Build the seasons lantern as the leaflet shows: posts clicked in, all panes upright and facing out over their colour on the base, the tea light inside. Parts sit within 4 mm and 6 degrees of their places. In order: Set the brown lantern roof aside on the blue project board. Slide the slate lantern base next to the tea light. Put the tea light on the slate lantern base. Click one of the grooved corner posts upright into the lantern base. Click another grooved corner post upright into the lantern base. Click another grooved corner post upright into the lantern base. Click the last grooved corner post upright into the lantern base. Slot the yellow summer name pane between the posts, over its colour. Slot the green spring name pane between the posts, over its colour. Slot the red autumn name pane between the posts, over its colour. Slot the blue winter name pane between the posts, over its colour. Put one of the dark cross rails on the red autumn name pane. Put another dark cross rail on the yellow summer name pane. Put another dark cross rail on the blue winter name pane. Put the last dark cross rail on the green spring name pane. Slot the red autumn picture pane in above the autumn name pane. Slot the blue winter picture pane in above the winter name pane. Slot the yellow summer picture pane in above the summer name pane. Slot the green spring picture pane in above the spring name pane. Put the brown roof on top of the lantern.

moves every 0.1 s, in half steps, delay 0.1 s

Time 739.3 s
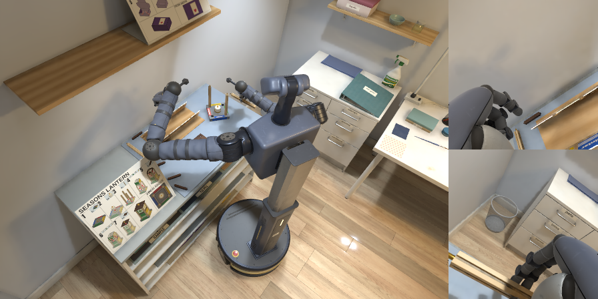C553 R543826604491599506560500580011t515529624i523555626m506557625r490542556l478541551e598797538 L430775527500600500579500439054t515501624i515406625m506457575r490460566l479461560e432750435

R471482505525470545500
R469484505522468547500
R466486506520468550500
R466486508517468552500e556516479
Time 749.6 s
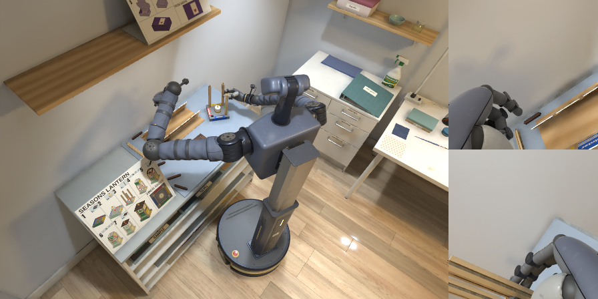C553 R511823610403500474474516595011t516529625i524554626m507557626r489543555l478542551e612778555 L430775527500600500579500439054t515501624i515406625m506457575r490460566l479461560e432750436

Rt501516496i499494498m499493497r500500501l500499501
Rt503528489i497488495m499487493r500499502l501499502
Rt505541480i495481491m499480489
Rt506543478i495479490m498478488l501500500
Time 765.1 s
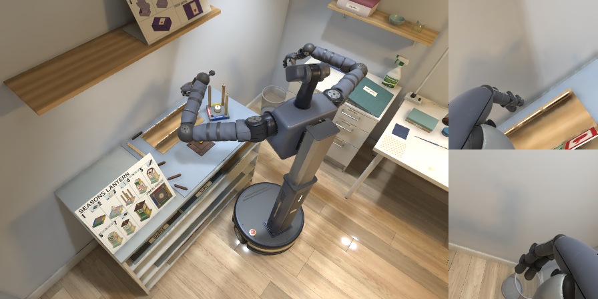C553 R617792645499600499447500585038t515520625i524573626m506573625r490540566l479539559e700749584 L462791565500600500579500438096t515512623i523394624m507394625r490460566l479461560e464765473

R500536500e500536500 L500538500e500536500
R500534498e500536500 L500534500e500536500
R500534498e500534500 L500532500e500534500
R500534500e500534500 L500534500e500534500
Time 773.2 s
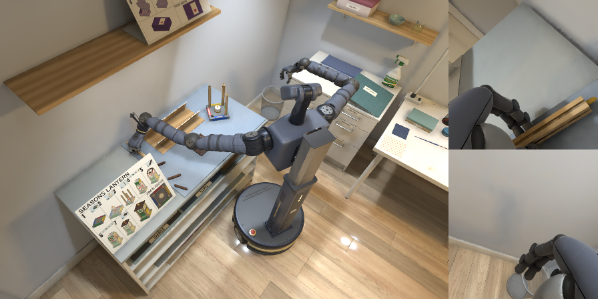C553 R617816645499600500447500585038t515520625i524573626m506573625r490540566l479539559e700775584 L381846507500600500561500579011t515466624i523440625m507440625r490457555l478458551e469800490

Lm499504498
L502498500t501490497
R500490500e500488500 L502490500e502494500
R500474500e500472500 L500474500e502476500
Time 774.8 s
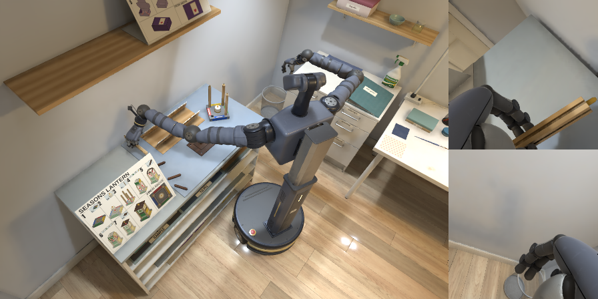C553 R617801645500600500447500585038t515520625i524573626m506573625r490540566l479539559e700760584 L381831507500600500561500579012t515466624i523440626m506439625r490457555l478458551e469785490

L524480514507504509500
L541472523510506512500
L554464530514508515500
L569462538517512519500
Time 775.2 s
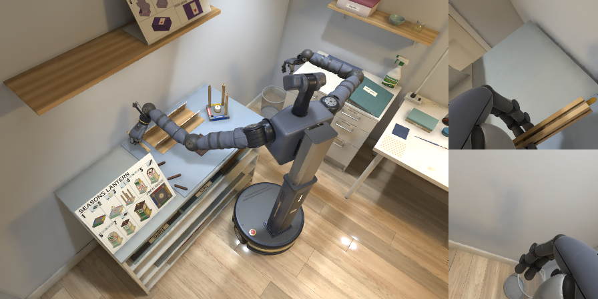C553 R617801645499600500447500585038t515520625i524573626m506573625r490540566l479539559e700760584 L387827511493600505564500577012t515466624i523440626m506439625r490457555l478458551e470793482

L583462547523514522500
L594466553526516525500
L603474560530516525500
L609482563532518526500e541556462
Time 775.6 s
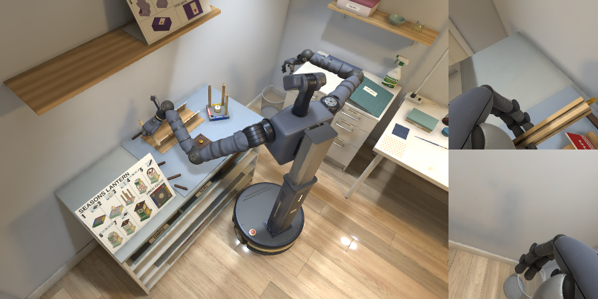C553 R617801645499600499447500585038t515520625i524573626m506573625r490540566l479539559e700760584 L404819522477595523572500570012t515466624i523440626m506439625r490457555l478458551e475805470

L609486565534518526500e544554467
L609490565536518526500e549554476
L610494566536518525500e552554483
L608496565537518523500e553552487
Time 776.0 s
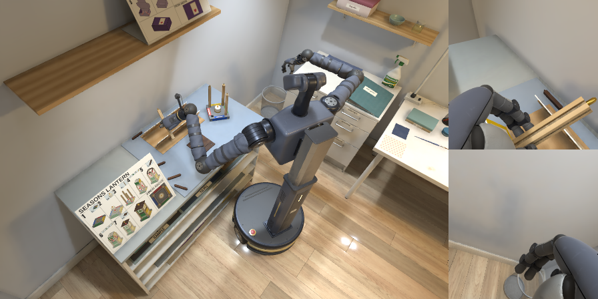C553 R617801645499600500447500585038t515520625i524573626m506573625r490540566l479539559e700759584 L427816537464580549580499560012t515466624i523440626m506439625r490457555l478458551e484817463

L607496565537518523500e556550491
L606498567539518521500e558548494
L606502567539518521500e560544494
L606504567539518519500e563542497
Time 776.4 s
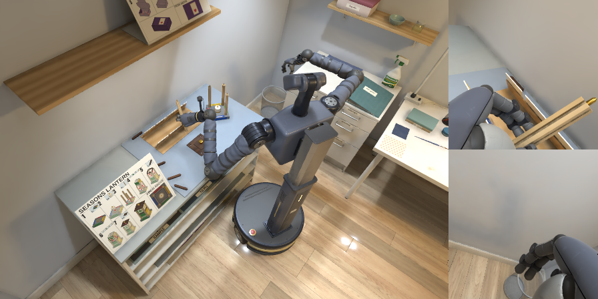C553 R617801645499600500447500585038t515520625i524573626m506573625r490540566l479539559e700759584 L450814552461556573587498549012t515466624i523440626m506439625r490457555l478458551e496828461

L606504567540520517500e565540499
L606506567542520517500e566536503
L604506567542518515500e568532508
L601508564540516513500e565528513
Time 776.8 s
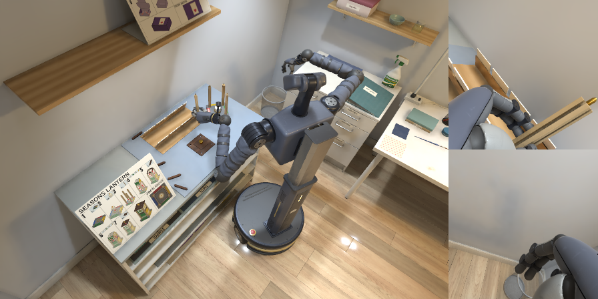C553 R617801645499600500447500585038t515520625i524573626m506573625r490540566l479539559e700759584 L473814567466527590593498536012t515466624i523440626m506439625r490457555l478458551e510836461

L589512558537516510500e556522514
L571516547529514509500e545516512
L546516530519508505500e529510507
L524514514512504502500
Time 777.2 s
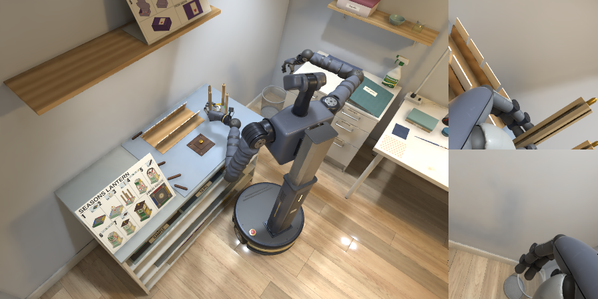C553 R617801645499600500447500585038t515520625i524573626m506573625r490540566l479539559e700759584 L491816579475502597597497525012t515466624i523440626m506439625r490457555l478458551e522841464

L509506506
hold
hold
hold
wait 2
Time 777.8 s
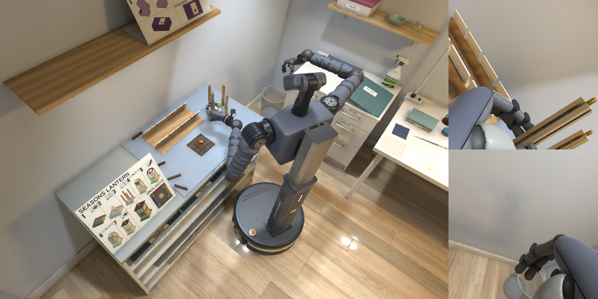C553 R617801645499600500447500585038t515520625i524573626m506573625r490540566l479539559e700759584 L493817580476499597597497524012t515466624i523440626m506439625r490457555l478458551e525842465

L498500498
hold
hold
L500502498496500499500
L503506496494498499500t502491498m500504498
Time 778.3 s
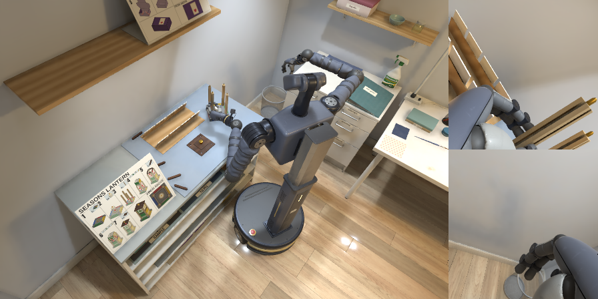C553 R617801645499600500447500585038t515520625i524573626m506573625r490540566l479539559e700759584 L493817580476499597597497524012t515466624i523440626m506439625r490457555l478458551e525842465

L503510496
L502514498
L500516500
L500514500
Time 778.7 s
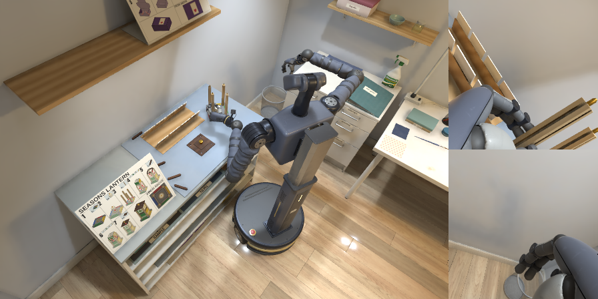C553 R617801645499600500447500585038t515520625i524573626m506573625r490540566l479539559e700759584 L493819579475501597597497525012t515467625i523441625m506440625r490457555l478458551e525842464

L498512500
L500512500
L500510500t500490497
hold
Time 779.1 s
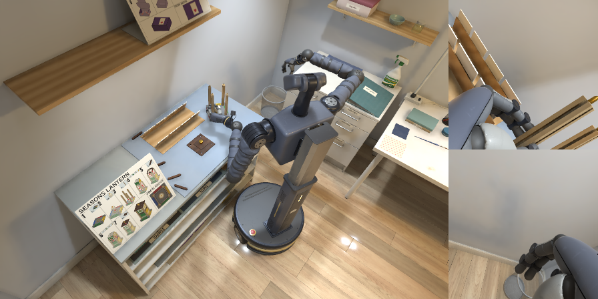C553 R617801645499600500447500585038t515520625i524573626m506573625r490540566l479539559e700759584 L493821579475501597597497525012t517467625i523441625m506440625r490457555l478458551e526842464

Lt497490497
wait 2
L500500500
L500492502
L500486502
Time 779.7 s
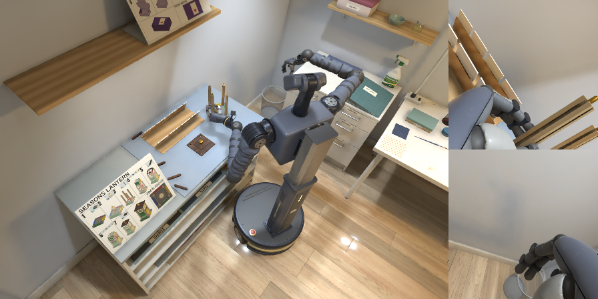C553 R617801645499600500447500585038t515520625i524573626m506573625r490540566l479539559e700759584 L493821579475501597597497525012t517467625i523441625m506440625r490457555l478458551e526842464

L498480500
L500486498
hold
hold
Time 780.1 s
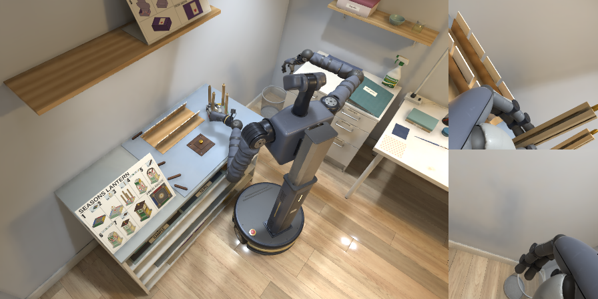C553 R617801645499600500447500585038t515520625i524573626m506573625r490540566l479539559e700759584 L493818579475501597597497525012t514467625i523441625m506439625r490457555l478458551e526842465

hold
hold
L498498500503504492500
L498498500504506487500
L499504496504504489500e493498493
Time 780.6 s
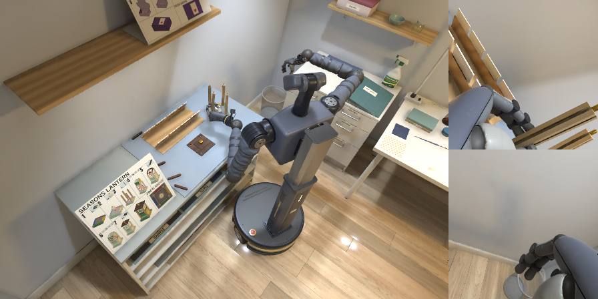C553 R617801645499600500447500585038t515520625i524573626m506573625r490540566l479539559e700759584 L493818580477501597597493523012t514467625i523441625m506439625r490457555l478458551e526842464

L501512494503502492500
L501516496
L500516500e519504495
L500514500e527506497
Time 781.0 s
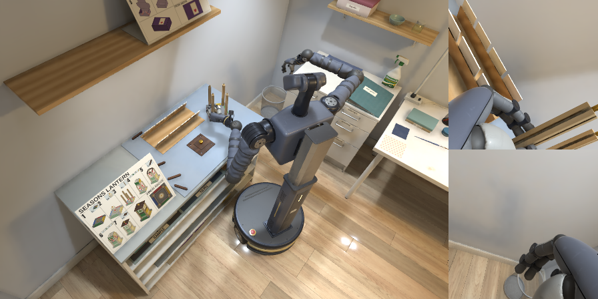C553 R617801645499600500447500585038t515520625i524573626m506573625r490540566l479539559e700759584 L493820579478500598597488522012t514467625i523441625m506439625r490457555l478458551e525842463

L500512500e527504498
Le514502498
hold
hold
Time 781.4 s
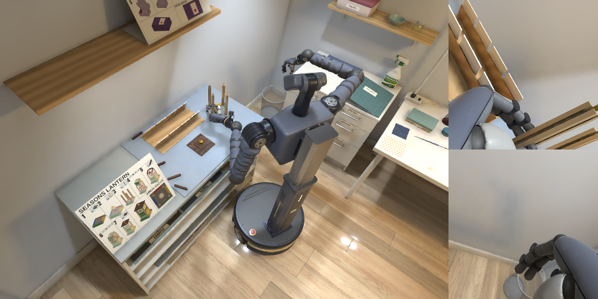C553 R617801644499600500447500585038t515520625i524573626m506573625r490540566l479539559e700759584 L493821579478499598597488522012t515467625i523441625m506439625r490457555l478458551e530843462

L500504500
L500498500
L500490500
L500482502
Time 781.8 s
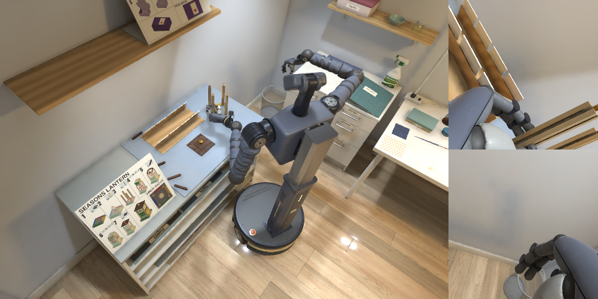C553 R617801645499600500447500585038t515520625i524573626m506573625r490540566l479539559e700759584 L493821579478500598597488522012t515467625i523441625m506439625r490457555l478458551e530843463

L500480502
L500484502
L500490502
hold
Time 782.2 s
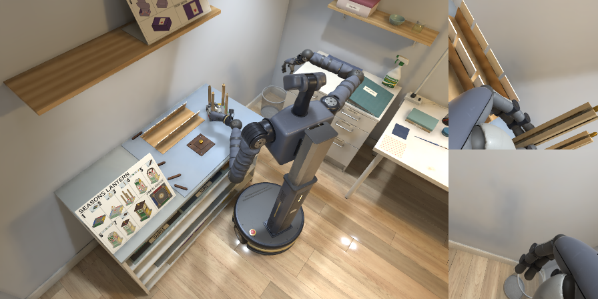C553 R617801645499600500447500585038t515520625i524573626m506573625r490540566l479539559e700759584 L493817579478500598597488522012t515467625i523441625m506439625r490457555l478458551e530843464

hold
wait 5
L500504500500500498500
L500510502
L500514502500498498500
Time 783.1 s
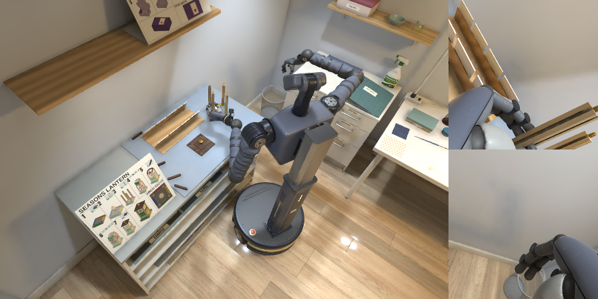C553 R617801645499600500447500585038t515520625i524573626m506573625r490540566l479539559e700759584 L493817580478500598597488522012t515467625i523441625m506439625r490457555l478458551e530843464

L500514502500498498500
L500514500
L500514500
L500512500
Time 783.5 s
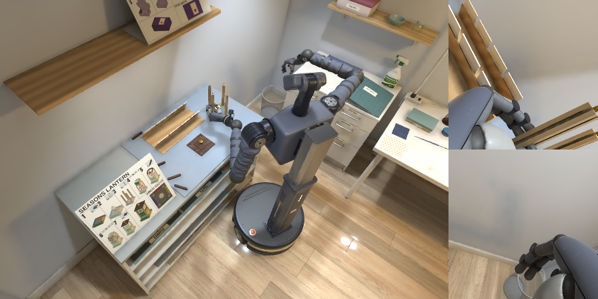C553 R617801645499600500447500585038t515520625i524573626m506573625r490540566l479539559e700759584 L493820580477500597596487523012t515467625i523441625m506439625r490457555l478458551e531843464

L500510500
L500506500
hold
hold
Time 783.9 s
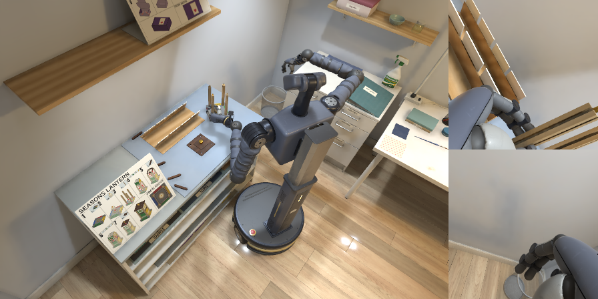C553 R617801645499600500447500585038t515520625i524573626m506573625r490540566l479539559e700759584 L493822580477500597596486523012t514467625i523441625m506439625r490457555l478458551e532843464

L500506500t502486495i499507497m500507497r500500501l500500501
L500512500t503473489i498513494m499513494r500500502l501501502e494500497
L500516498t506461480i497520491m499519490l501501501
L500518498t506460479i497521491m499520490r499500500
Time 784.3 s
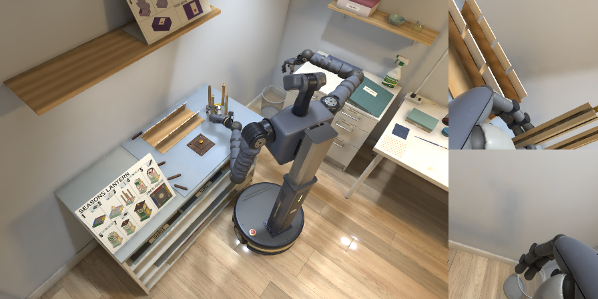C553 R617801645499600500447500585038t515520625i524573626m506573625r490540566l479539559e700759584 L493824580477500597596487523011t515466624i523442625m506439625r490458557l478458551e531843463

L500520500m497519490l500499499
L500522500r500499499
Lt504461479r500499499
hold
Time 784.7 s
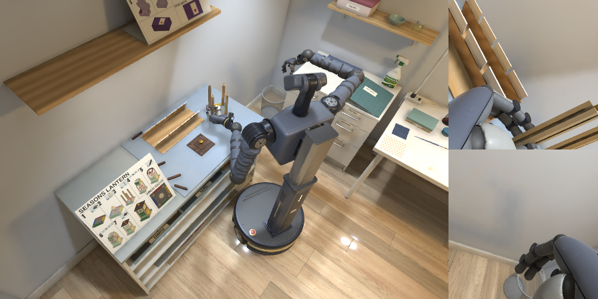C553 R617801644499600500447500585038t515520625i524573626m506573625r490540566l479539559e700759584 L493825580477498597597488523010t516465624i524442625m503439625r490457556l478458551e532843463

Lt505460478i496520491
L502522500
L502520500t504462480i495518492m502518491
L502508500t501469485i493513494m502514493r500500499
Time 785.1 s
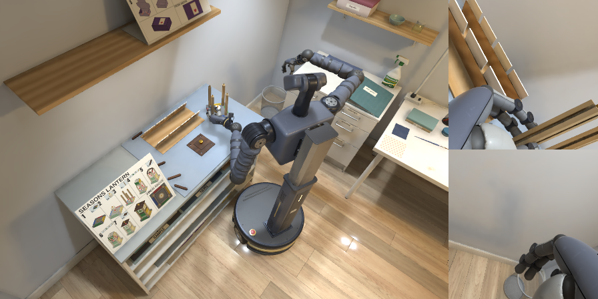C553 R617801644499600500447500585038t515520625i524573626m506573625r490540566l479539559e700759584 L493825580477499597597488523010t518466624i528443625m503440625r490457556l478458551e532843463

L502500500t499477491i494510496m502510496l500500499
L500492500t499483494i497508497m502508497
L500486500t499486495i498507497m501507497
Lt500489496i499506498m500506497
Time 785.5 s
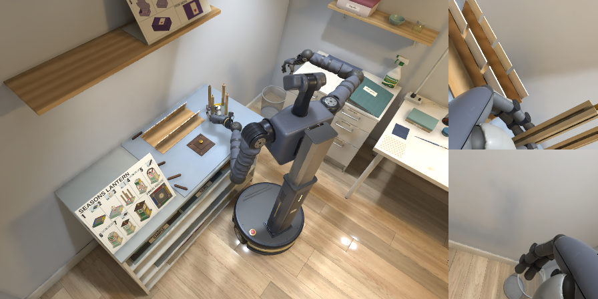C553 R617801645499600500447500585038t515520625i524573626m506573625r490540566l479539559e700760584 L493824580477500597596487523011t516466624i524441625m506438625r490457555l478458550e532843463

Lt502490497i499505499m500505498
Lt503491498i499504499l501500501
Lt504492498i499504499
Lt503494499i500503499m500503499
Lt501498500i500501500m500501500l500500499
L502496498t500501500i500499500m500499500
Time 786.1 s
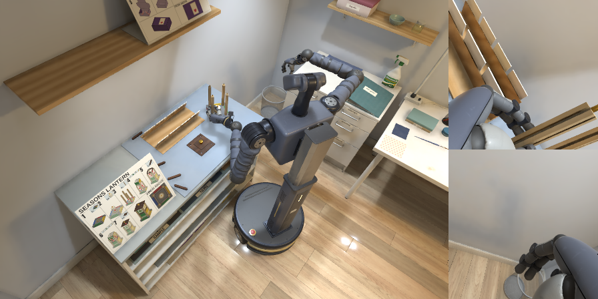C553 R617801645499600500447500585038t515520625i524573626m506573625r490540566l479539559e700759584 L493824580477500597596486523012t513466624i524441626m506438625r490457555l478458551e532843463

Lt500502500i500498500m500498500
L501500496t500503500i500497500m500497500
L502502488t500504500i500496500m500496500
L504502478t501511500i500489500m500490500r500502504l500501503
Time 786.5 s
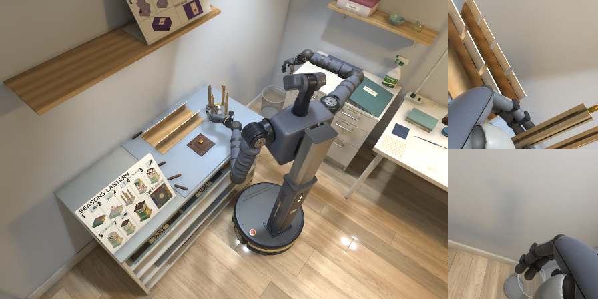C553 R617801645499600500447500585038t515520625i524573626m506573625r490540566l479539559e700759584 L493823580477500597596487523017t513468625i524438626m506436626r490457555l478458550e532843463

L508500467m500493500r500501504l501503504e500494467
L509500459t501507500r500502507l501502504e499492457
L508502463r500501504l501502504e502494462
L506502475t501501500l501500505
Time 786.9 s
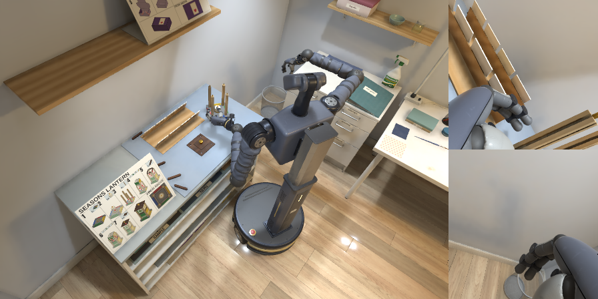C553 R617801645499600500447500585038t515520625i524573626m506573625r490540566l479539559e700759584 L495823573477500597596487523036t514479625i524428626m506427626r490459560l478460554e532842457

L504500489r500500502
Lr500500502
Lr500500502l500500502
Lr500500502
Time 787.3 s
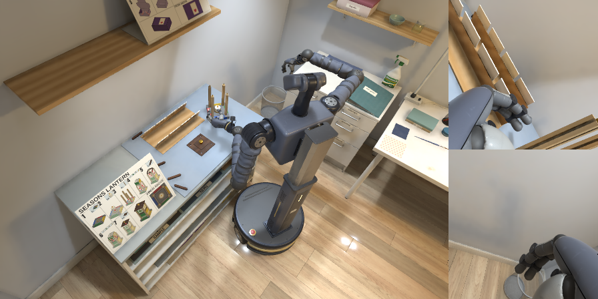C553 R617801645499600500447500585038t515520625i524573626m506573625r490540566l479539559e700759584 L495823570477500597596487523037t515479625i524427626m506427626r490460563l479461558e533842453

R500498500
R500494500e500496500 L500494500e498494500
R500484500e500486500 L500482500e498482500
R500472500e500472500 L500470500e500470500
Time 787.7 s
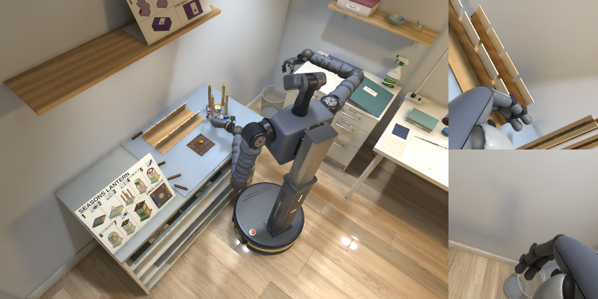C553 R617800645499600500447500585038t515520625i524573626m506573625r490540566l479539559e700759584 L495822570477500597596487523037t515479625i524427626m506427626r490460566l479461560e533841453

R500460498e500460500 L500462498e500462500
R500452498e500456500 L500452498e500460502
R500450500e500458500 L500450500e500460502
R500452500e498458502 L498452500e500460502
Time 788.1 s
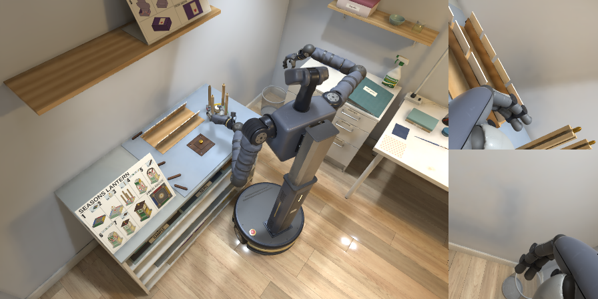C553 R617791645499600500447500585038t515520625i524573626m506573625r490540566l479539559e700752584 L496813570477500597596487523037t515479625i524427626m506427626r490460566l479461560e532834453

R500460500e500460500 L498460500e500460500
R500460500e500460500 L500462500e500460500
R500458500e500460500 L500460500e500460500
R500458500e500460500 L500460500e500458500
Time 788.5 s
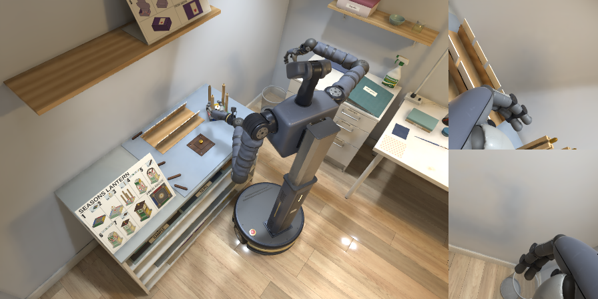C553 R617782645499600500447500585038t515520625i524573626m506573625r490540566l479539559e700743584 L495804570477500597596487523037t515479625i524427626m506427626r490460566l479461560e532826454

R500460500e500458500 L500458500e500458500
R500458500e500458500 L500458500e500458500
R500460500e500458500 L500460500e500458500
R500458500e500458500 L500458500e500458500
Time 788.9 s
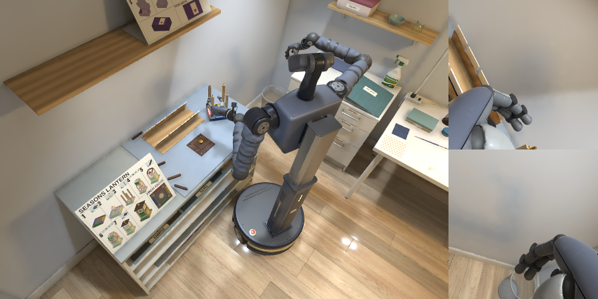C553 R617773645499600500447500585038t515520625i524573626m506573625r490540566l479539559e700734584 L495795570477500597596487523037t515479625i524427626m506427626r490460566l479461560e532817454

R500458500e500458500 L500458500e500458500
R500456500e500458500 L500458498e500458500
R500460498e500460500 L500460498e500458500
R500460498e500460500 L500460500e500458500
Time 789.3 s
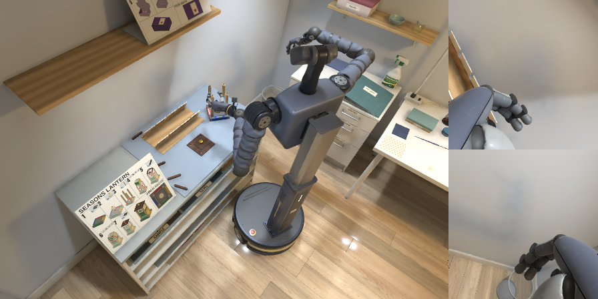C553 R617764645499600500447500585038t515520625i524573626m506573625r490540566l479539559e700725584 L495786570477500597596487523037t515479625i524427626m506427626r490460566l479461560e532808454

R500460500e500458500 L500458500e500458500
R498462500e500458500 L500462500e502458500
R498472500e500462500 L500472500e503458496
R500484500e500476500 L500486500e500472498
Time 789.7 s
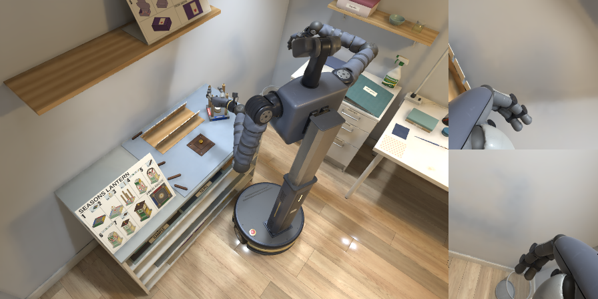C553 R617756645499600500447500585038t515520625i524573626m506573625r490540566l479539559e700716584 L495778570477500597596487523037t515479625i524427626m506427626r490460566l479461560e532799453

Le500490498
hold
hold
hold
hold
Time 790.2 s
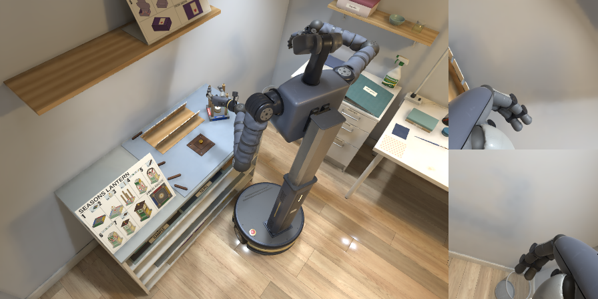C553 R617755645499600500447500585038t515520625i524573626m506573625r490540566l479539559e700713584 L495777570477500597596487523037t515479625i524427626m506427626r490460566l479461560e533795453

B500500503
B500500507
B500500514
B500500520
B500500525
